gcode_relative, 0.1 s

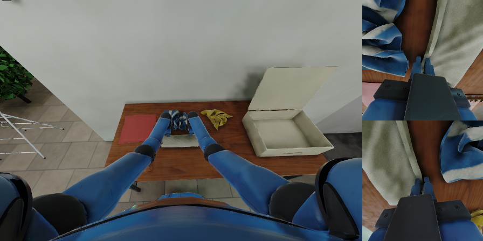R 602 -103 17, 0 0 -100, 100 0 0, 12. L 602 78 16, 0 0 -100, -100 0 0, 12. Base. Camera 104 -3 874, 60 -2 -80, -4 -100 0

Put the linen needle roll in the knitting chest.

T1 G91 G1 X2.6 Y-0.1 Z-0.6
T2 G91 G1 X2.9 Y-0.1 Z0.5
